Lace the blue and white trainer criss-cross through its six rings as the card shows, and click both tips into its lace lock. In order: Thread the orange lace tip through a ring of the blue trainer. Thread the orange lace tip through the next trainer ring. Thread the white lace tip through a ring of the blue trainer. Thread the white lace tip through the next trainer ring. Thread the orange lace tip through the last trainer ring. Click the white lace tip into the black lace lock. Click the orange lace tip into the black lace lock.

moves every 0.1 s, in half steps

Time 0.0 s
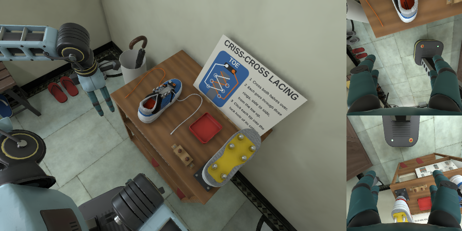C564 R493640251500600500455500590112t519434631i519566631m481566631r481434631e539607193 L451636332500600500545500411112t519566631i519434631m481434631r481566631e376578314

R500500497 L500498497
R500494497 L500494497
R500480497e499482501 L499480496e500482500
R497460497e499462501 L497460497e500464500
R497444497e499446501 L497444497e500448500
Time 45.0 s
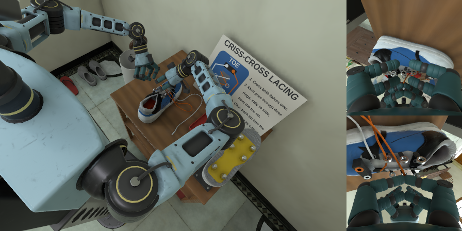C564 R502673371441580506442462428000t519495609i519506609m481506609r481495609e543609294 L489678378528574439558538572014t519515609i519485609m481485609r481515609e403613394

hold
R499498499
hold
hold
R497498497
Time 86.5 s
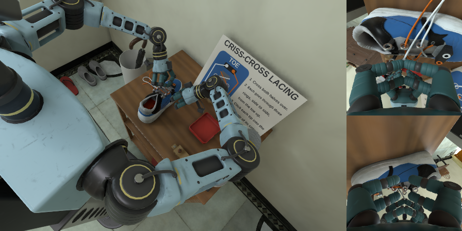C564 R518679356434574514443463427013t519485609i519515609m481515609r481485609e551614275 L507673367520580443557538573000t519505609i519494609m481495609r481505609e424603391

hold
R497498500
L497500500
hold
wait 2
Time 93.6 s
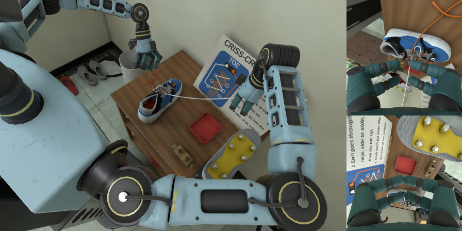C564 R569631326500600500448500415000t519493608i519507608m481508609r481491609e558584250 L490660379520580443557538573014t519515609i519485609m481485609r481515609e406595397

hold
hold
Ri500499499
hold
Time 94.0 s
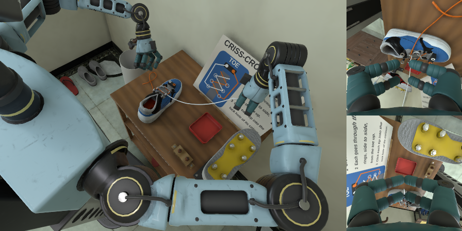C564 R572629325501600500448500415000t519493608i519507608m481508609r481491609e558583250 L490660379520580443557538573014t519515609i519485609m481485609r481515609e406595397

hold
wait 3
R488516511501516499500
R479536521503536500500
R465562536506558500500
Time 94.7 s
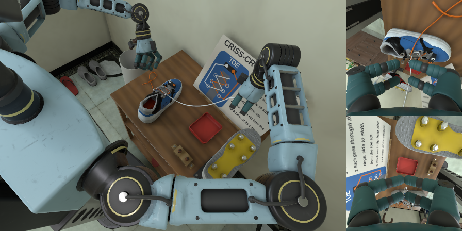C564 R570631326501600500442501419000t519493608i519507608m481508609r481491609e558584251 L490660379520580443557538573014t519515609i519485609m481485609r481515609e406595397

R456576547510572502500e503518530
R450586555510580502500e501516534
R447588558511584503500
R447590561511586503500
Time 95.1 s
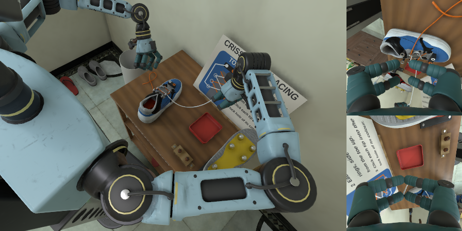C564 R562647337501600505409503458000t519493608i519507608m481508609r481491609e558587256 L490660379520580443557538573014t519515609i519485609m481485609r481515609e406595397

R445590562511586503500
R447590564510586502500
R447590564511586501500
R445590562513586502500
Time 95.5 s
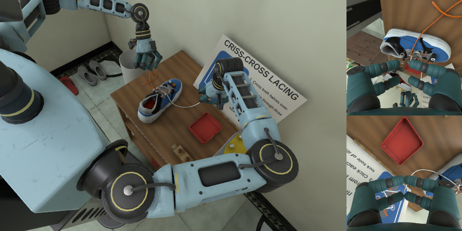C564 R553663348504600509400503507000t519493608i519507608m481508609r481491609e557592266 L490660379520580443557538573014t519515609i519485609m481485609r481515609e406595397

R443590556513582502500
R442592543508570503500
R442594528504554502500
R441598509500532503500
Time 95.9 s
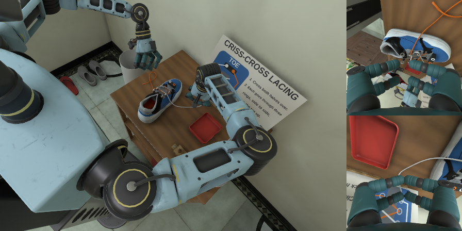C564 R545676355506599510410501543000t519493608i519507608m481508609r481491609e554600277 L490660379520580443557538573014t519515609i519485609m481485609r481515609e406595397

R440598492497516503500
R439596474496504504500e483540520
R437588462496500504500
R441572448494500505500
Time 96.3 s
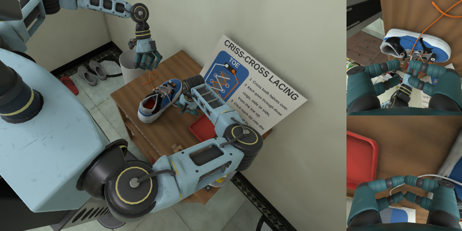C564 R535693352505600507413500549000t519493608i519507608m481508609r481491609e551607281 L490660379520580443557538573014t519515609i519485609m481485609r481515609e406595397

R443552439493500504500
R446532430493500504500
R448520426493500504500
R451514424493500504500
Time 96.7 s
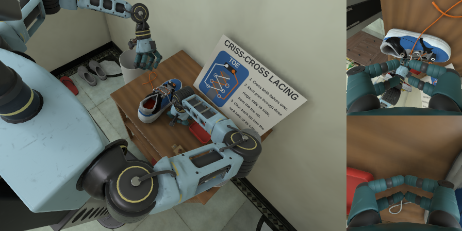C564 R524701340502600503413500549000t519493608i519507608m481508609r481491609e551610277 L490660379520580443557538573014t519515609i519485609m481485609r481515609e406595397

R451512424493500504500
R449514422493500504500
R450514426493500504500e507504478
R456512435493500504500
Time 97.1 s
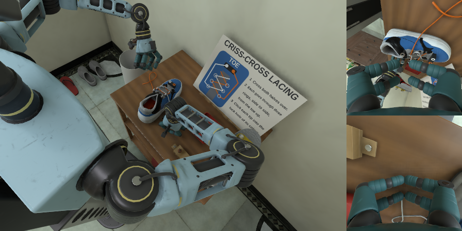C564 R517703329500600500413500549000t519493608i519507608m481508609r481491609e553612272 L490660379520580443557538573014t519515609i519485609m481485609r481515609e406595397

R465510446
R478504466497500503500
hold
R495500494
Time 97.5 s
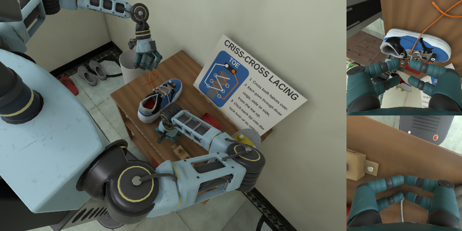C564 R512704322499600498413500549000t519493608i519507608m481508609r481491609e553612270 L490660379520580443557538573014t519515609i519485609m481485609r481515609e406595397

hold
R499500499
hold
hold
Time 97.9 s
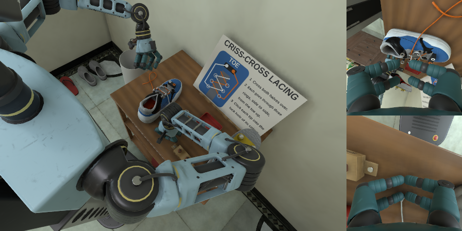C564 R512704322499600498413500549000t519493608i519507608m481508609r481491609e553612270 L490660379520580443557538573014t519515609i519485609m481485609r481515609e406595397

Rt500498500i500501500m500500499r500500499
Rt500494501i500505501m500504500r500496500
Rt500492501i500508501m500506500r500494500
Rm500506501r500494501
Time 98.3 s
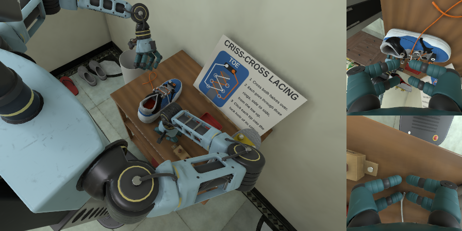C564 R512704322499600498413500549009t519487609i519512609m481512609r481487609e553612270 L490660379520580443557538573014t519515609i519485609m481485609r481515609e406595397

Rm500504500
Rr500498500
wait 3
R499498499500498500500
R500488497500488503500
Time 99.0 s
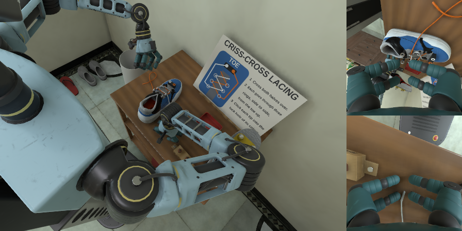C564 R512704322499600497412500548014t519485609i519515609m481515609r481485609e553612270 L490660379520580443557538573014t519515609i519485609m481485609r481515609e406595397

R501476499498472507500
R504466499497444511500
R506464500495418515500
R508468500495394521500e505470509
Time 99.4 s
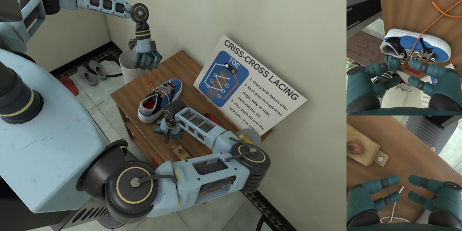C564 R513699322493600494401494516014t519485609i519515609m481515609r481485609e554609269 L490660379520580443557538573014t519515609i519485609m481485609r481515609e406595397

R511474501493378525500e502472517
R510480502493368528500
R508486503493362531500
R505492503498362534500
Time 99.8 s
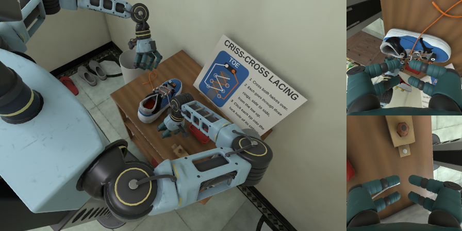C564 R514696322486597481420478444014t519485609i519515609m481515609r481485609e554605272 L490660379520580443557538573014t519515609i519485609m481485609r481515609e406595397

R504496504502364538500
R503500506510368544500
R501504507513370550500
R501508507515370553500
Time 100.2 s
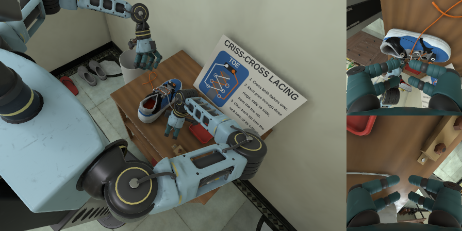C564 R515696323479594473480469407014t519485609i519515609m481515609r481485609e553607276 L490660379520580443557538573014t519515609i519485609m481485609r481515609e406595397

R498510510514370555500
R495512510515370556500
R495512510515374553500
R497510508514388549500
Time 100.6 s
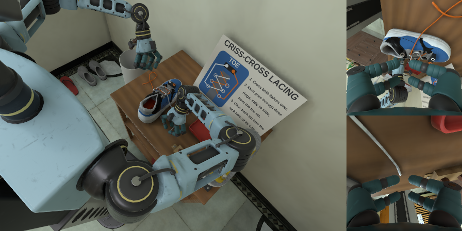C564 R514698325474588461565487426014t519485609i519515609m481515609r481485609e549612281 L490660379520580443557538573014t519515609i519485609m481485609r481515609e406595397

R495508507511410539500e477512537
R496504504509442525500
R499502501
hold
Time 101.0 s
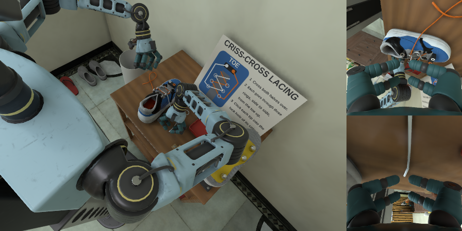C564 R514699326475586456587500451014t519485609i519515609m481515609r481485609e547613286 L490660379520580443557538573014t519515609i519485609m481485609r481515609e406595397

hold
hold
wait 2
R500502497500524500500
R502506496500546500500
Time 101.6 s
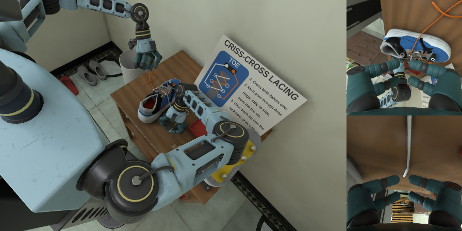C564 R514699326474587457586500449014t519485609i519515609m481515609r481485609e547613285 L490660379520580443557538573014t519515609i519485609m481485609r481515609e406595397

R502512496500546500500
R502514496500530500500
R497516497
R499514499
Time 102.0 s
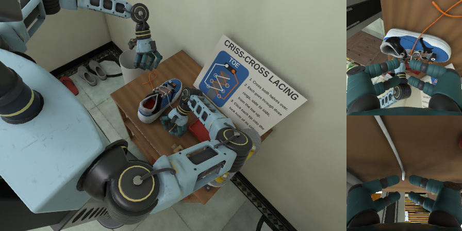C564 R514701325466586463573500432014t519485609i519515609m481515609r481485609e548615281 L490660379520580443557538573014t519515609i519485609m481485609r481515609e406595397

R499510499
hold
hold
Rt500505500i500495500m500495500r500505500
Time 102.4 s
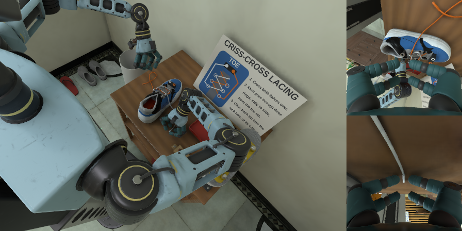C564 R514702325466587463573500432013t519485609i519515609m481515609r481485609e548615281 L490660379520580443557538573014t519515609i519485609m481485609r481515609e406595397

hold
R499500499t500505500
Rt500505500i500495500m500495500r500505500
Rt500505500i500495500m500495500r500505500
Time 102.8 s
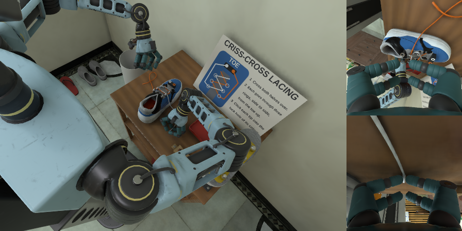C564 R514702326466587463573500432003t519491609i519510609m481510609r481490609e548615282 L490660379520580443557538573014t519515609i519485609m481485609r481515609e406595397

Rt500505500m500495500r500505500
Ri500496500m500496500r500505500
Rt500503498i500496497m500496497r500504497
Rm500496497r500504497
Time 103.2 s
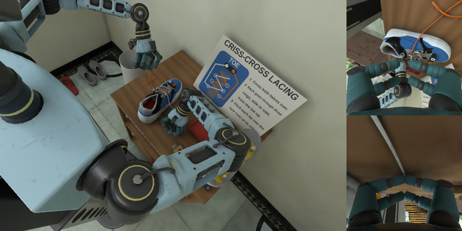C564 R514702326466586463573500432000t519495609i519506609m481506609r481494609e548615282 L490660379520580443557538573014t519515609i519485609m481485609r481515609e406595397

Rt500503498i500495497m500495496r500505496
Ri500494497m500494497
Rt500504497i500494496m500494496r500506496
Ri500493496m500494496
Rt500505497i500493495m500493495r500507495
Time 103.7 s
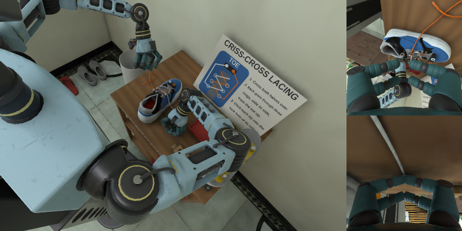C564 R514702326466586463573500432000t519495609i519506609m481505609r481494609e548615282 L490660379520580443557538573014t519515609i519485609m481485609r481515609e406595397

hold
hold
R500492497
R500480500500502500500
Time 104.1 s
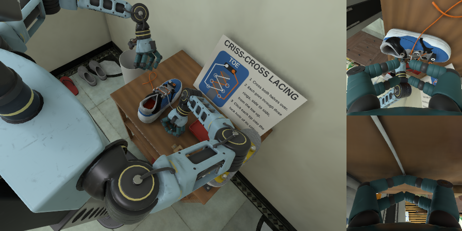C564 R514702326466586463573500432000t519495609i519506609m481505609r481494609e548615281 L490660379520580443557538573014t519515609i519485609m481485609r481515609e406595397

R504462507496514501500
R506448519492528500500
R512438532486544499500
R516434542483556499500
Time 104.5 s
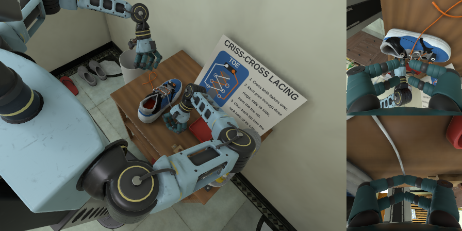C564 R515696327462586465566498425000t519495609i519506609m481505609r481494609e550612281 L490660379520580443557538573014t519515609i519485609m481485609r481515609e406595397

R519430548482562498500t500505496i500492494
R520430549482564498500t500506495i500490492m500491493r500509493
R517432549482566498500t500507494i500489491m500490492r500510492
R514434549482566500500t500508493i500488489m500489490r500512490
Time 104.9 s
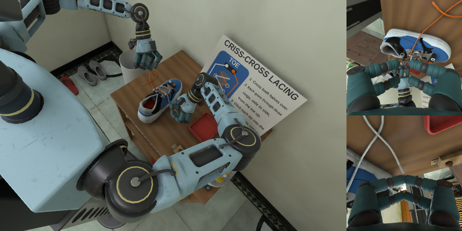C564 R518683337450582473531487406000t519495609i519506609m481505609r481494609e551608281 L490660379520580443557538573014t519515609i519485609m481485609r481515609e406595397

R506440548482566500500t500509492i500486488m500488489r500513489
R496448549482564500500i500485487m500487488r500514488
R484458549482564498500
R476464548482564498500 L497502497
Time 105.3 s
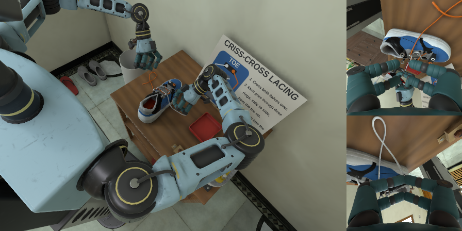C564 R519674345443580483498478403000t519495609i519506609m481505608r481495608e551606281 L490660379520580443557538573014t519515609i519485609m481485609r481515609e406595397

R469470546482566498500 L491518492497498497500
R462474545483566499500e501482507 L484538485495498494500
R459480544483566499500 L477554480494498490500
R454484544483562499500 L477560480494498490500
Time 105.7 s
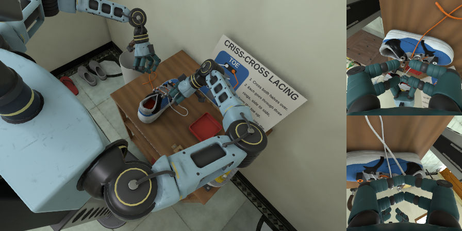C564 R514670354440580497461468414000t519495609i519506609m481505608r481495608e551603282 L489663378522579442557538573014t519515609i519485609m481485609r481515609e404598397

R442492546487544501500 L474562480494496490500
R431500548493524501500 L477558480492496491500
R431506543 L482540486
R440508535 L491520492
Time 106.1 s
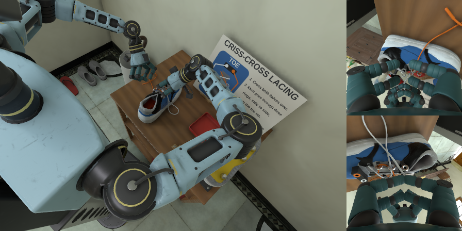C564 R502669363441580505442462428000t519495609i519506609m481505608r481495608e548602288 L485674374527574439558538572014t519515609i519485609m481485609r481515609e399604396

R462506520
R481502509t500508493i500487489m500488490r500512490
R494500500t500506496i500491493m500492494r500508494
Rt500504496i500493494m500494495r500506495
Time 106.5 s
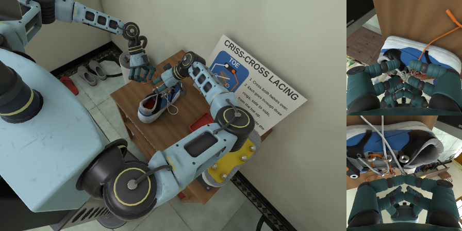C564 R498670366441580506442462428000t519495609i519506609m481505608r481495608e546603291 L484675374528574439558538572014t519515609i519485609m481485609r481515609e399604396

hold
Rr500506495
hold
L500498497
L502498496
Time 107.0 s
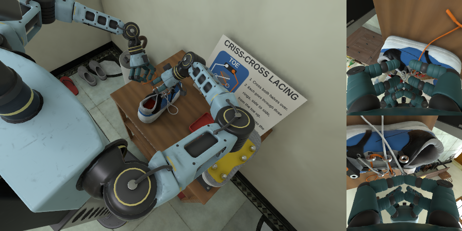C564 R498670366441580506442462428000t519495609i519506609m481505609r481494609e546603291 L484675374528574439558538572014t519515609i519485609m481485609r481515609e399604396

hold
hold
hold
R497510494 L500502494
R495520491 L502506490
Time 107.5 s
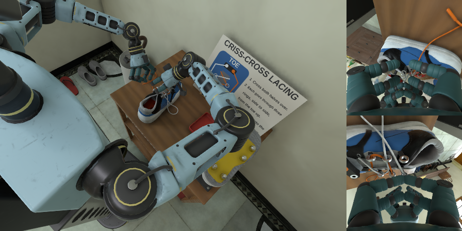C564 R497670366441580506442462428000t519495609i519506609m481505609r481494609e546603291 L485675374528574439558538572014t519515609i519485609m481485609r481515609e399604396

R494526490 L505510485
R494524490 L508514482
R495518494 L510514481
R496512496 L508516482501498499500
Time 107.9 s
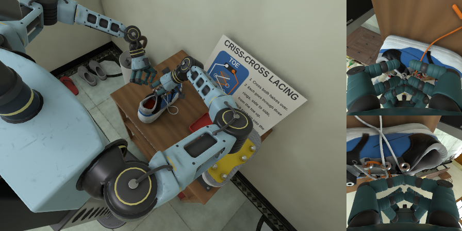C564 R497674365440580506442462428000t519495609i519506609m481505609r481494609e546605291 L486677371528574439558538572014t519515609i519485609m481485609r481515609e401605396

R496506498 L508516482
R494502500 L508516482
R490500504 L509512484
R488498505 L509508484
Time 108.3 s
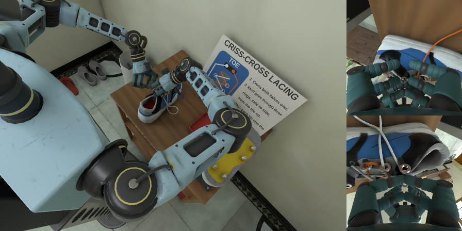C564 R496675365440580506442462428000t519495609i519506609m481505609r481494609e545606291 L487680369528574439558537572014t519515609i519485609m481485609r481515609e402607396

R485498508 L509504486
R485498508 L509502489
R487498509 L506500492
R488500508 L505500493
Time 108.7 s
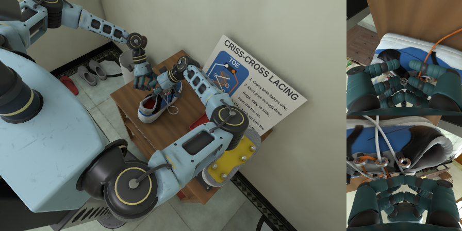C564 R493675367440580506442462428000t519495609i519506609m481505609r481494609e544606293 L489681367528574439558537572014t519515609i519485609m481485609r481515609e404607395

R491500505
hold
R499498499501502499500
hold
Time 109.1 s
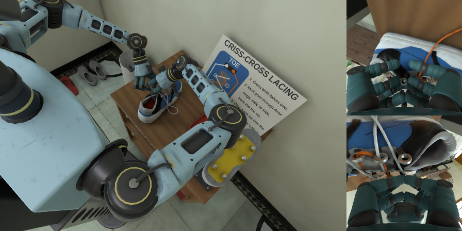C564 R492675368441580506442462428000t519495609i519506609m481505609r481494609e543606294 L489681366529574439558537573014t519515609i519485609m481485609r481515609e404607395

R500498497
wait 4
R499500496
hold
hold
hold
Lt500495500i500505500m500505500r500495500
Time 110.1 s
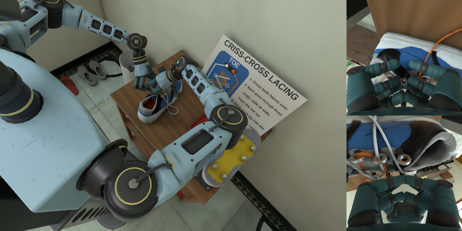C564 R492675368441580507441463428000t519495609i519506609m481505609r481494609e544606294 L489681366529574439558537573014t519515609i519485609m481485609r481515609e404607395

L500498497
Lt500495500i500505500m500505500r500495500
Lt500495500i500505500m500505500r500495500
L500498497t500495500i500505500m500505500r500495500
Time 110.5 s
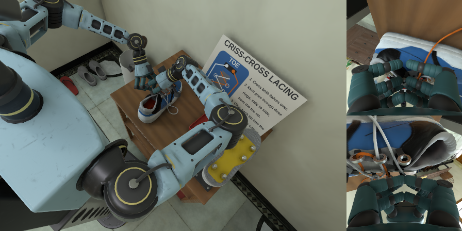C564 R492675368441580507441463428000t519495609i519506609m481505609r481494609e544606294 L489681366529574439558537573004t519510609i519490609m481489609r481511609e404607395

Lt500495500i500505500m500505500r500495500
Lt500500499i500501499m500501499r500499499
Lt500499498i500502497m500503497r500497497
R499498499 Lt500500498i500501498m500502497r500498497
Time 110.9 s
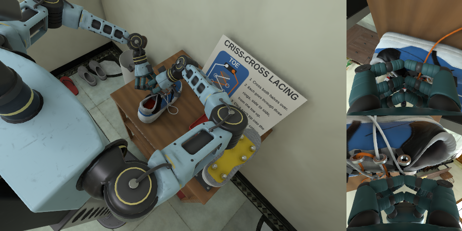C564 R492675368441580507441463428000t519495609i519506609m481505609r481494609e544606294 L490681366529574439558537573000t519507609i519493609m481492609r481509610e404607395

Lt500499499i500502498r500497497
Li500501500r500498499
Lr500498499
Li500501499
Li500501499
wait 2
Lt500501500i500500499m500501500r500499499
Lt500503500i500497500m500497500r500502499
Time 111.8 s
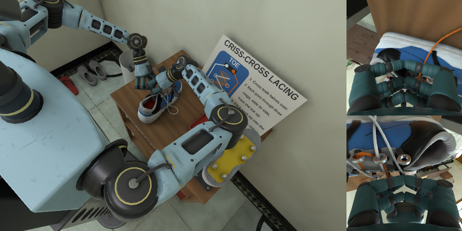C564 R492675368441580507441463428000t519495609i519506609m481505609r481494609e544606294 L490681366529574439558537573000t519507608i519493608m481492608r481508609e404607395

Lt500507501i500493501m500494501r500505500
Lt500507500i500492501m500493500r500506500
hold
Lt500502500m500497500
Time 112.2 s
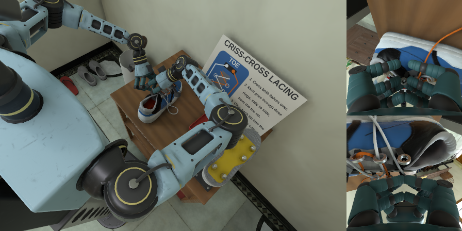C564 R492675368441580507441463428000t519495609i519506609m481505609r481494609e544606294 L490681366529574439558537573012t519514609i519486609m481486609r481514609e404607395

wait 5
L500498497
L502498496
hold
hold
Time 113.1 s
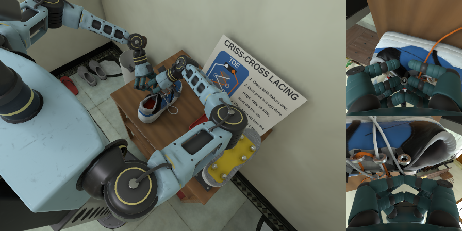C564 R492675368441580507441463428000t519495609i519506609m481505609r481494609e544606294 L490681366529574439558537573014t519515609i519485609m481485609r481515609e405607395

hold
Lt500495500i500505500m500505500r500495500
hold
Lt500495500i500505500m500505500r500495500
Lt500495500i500505500m500505500r500495500
